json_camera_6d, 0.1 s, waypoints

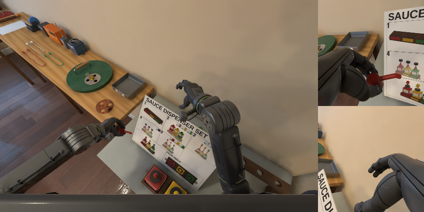R 81 -35 519, -30 19 93, -5 -98 19, 62, tips 12 2 104, 20 77 105, 5 76 105, -8 34 55, -18 33 50. L -164 108 599, 41 51 76, 5 81 -58, 18, tips 13 -23 104, 20 -53 105, 5 -54 105, -9 -36 47, -18 -35 43. Base. Head 0 55. Camera 768, 0 -57 -82
{"right": {"position": [0.081, -0.035, 0.519], "rotation": [-0.953, -0.009, -0.304, -0.049, -0.981, 0.185], "gripper": 0.062, "thumb": [0.012, 0.002, 0.104], "index": [0.020, 0.077, 0.105], "middle": [0.005, 0.076, 0.105], "ring": [-0.008, 0.034, 0.055], "little": [-0.018, 0.033, 0.050]}, "left": {"position": [-0.164, 0.108, 0.599], "rotation": [0.910, -0.278, -0.307, 0.053, 0.814, -0.578], "gripper": 0.018, "thumb": [0.013, -0.023, 0.104], "index": [0.020, -0.053, 0.105], "middle": [0.005, -0.054, 0.105], "ring": [-0.009, -0.036, 0.047], "little": [-0.018, -0.035, 0.043]}, "base": [0.000, 0.000, 0.000], "head": [0.001, 0.960]}

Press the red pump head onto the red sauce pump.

{"right": {"position": [0.081, -0.034, 0.519], "rotation": [-0.953, -0.007, -0.304, -0.052, -0.981, 0.187], "gripper": 0.062, "thumb": [0.012, 0.002, 0.104], "index": [0.020, 0.077, 0.105], "middle": [0.005, 0.076, 0.105], "ring": [-0.008, 0.034, 0.055], "little": [-0.018, 0.033, 0.050]}, "left": {"position": [-0.161, 0.102, 0.594], "rotation": [0.908, -0.242, -0.342, 0.002, 0.819, -0.574], "gripper": 0.004, "thumb": [0.015, -0.046, 0.096], "index": [0.018, -0.042, 0.102], "middle": [0.005, -0.043, 0.101], "ring": [-0.009, -0.037, 0.047], "little": [-0.018, -0.034, 0.043]}, "base": [0.000, 0.000, 0.001], "head": [-0.005, 0.960]}
